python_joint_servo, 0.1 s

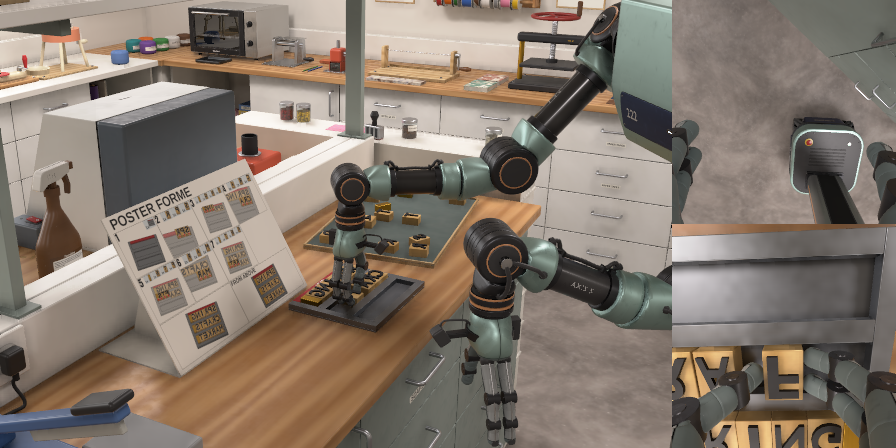R joints 34 3 57 2 -92 -54, 588 -264 26, -2 0 -100, 61 79 -2, 30, tips 0 -25 146, 12 23 147, -12 22 147. L joints 17 8 97 8 -114 91, 497 282 107, 0 0 -100, 0 -100 0, 126, tips 0 75 145, 12 -74 147, -12 -74 147. Torso joints 846. Base. Camera 865 1232 760, -15 -92 -36, -99 16 0
right.servo_j([0.593, 0.049, 0.993, 0.037, -1.605, -0.943])
right.gripper.move(0.030)
right.move_thumb(0.000, -0.025, 0.146)
right.move_index(0.012, 0.023, 0.147)
right.move_middle(-0.012, 0.022, 0.147)
left.servo_j([0.305, 0.141, 1.684, 0.148, -1.987, 1.588])
left.gripper.move(0.126)
left.move_thumb(0.000, 0.075, 0.145)
left.move_index(0.012, -0.074, 0.147)
left.move_middle(-0.012, -0.074, 0.147)
torso.move(0.846)
base.move(0.000, 0.000, 0.000)

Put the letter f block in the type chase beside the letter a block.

right.servo_j([0.587, 0.049, 1.036, 0.037, -1.641, -0.942])
right.gripper.move(0.033)
right.move_index(0.012, 0.025, 0.147)
right.move_middle(-0.012, 0.024, 0.147)
